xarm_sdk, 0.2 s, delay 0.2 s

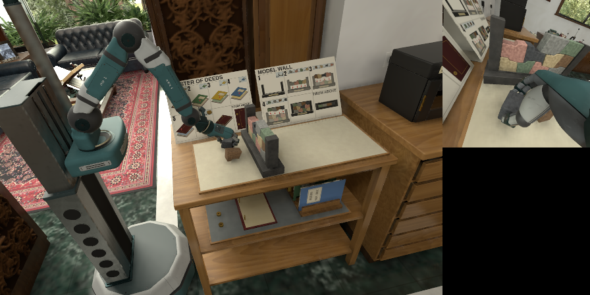R 586 27 49, 20 36 -91, 87 -49 0, 46, tips 15 13 124, 24 74 125, 6 74 125. Base. Camera 411 -934 733, 12 80 -59, 97 -22 -11
arm.set_servo_cartesian([586.0, 26.6, 48.7, -179.9, -24.5, 60.5])
arm.set_gripper_position(407)
arm.move_thumb(15.2, 12.6, 124.4)
arm.move_index(23.6, 73.6, 125.3)
arm.move_middle(6.2, 73.6, 125.4)
base.move(0.0, 0.0, 0.0)

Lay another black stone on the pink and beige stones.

arm.set_servo_cartesian([587.3, 28.2, 47.6, -180.1, -13.4, 73.4])
arm.set_gripper_position(279)
arm.move_thumb(15.3, 21.9, 123.9)
arm.move_index(23.7, 69.1, 124.8)
arm.move_middle(6.2, 68.1, 123.9)
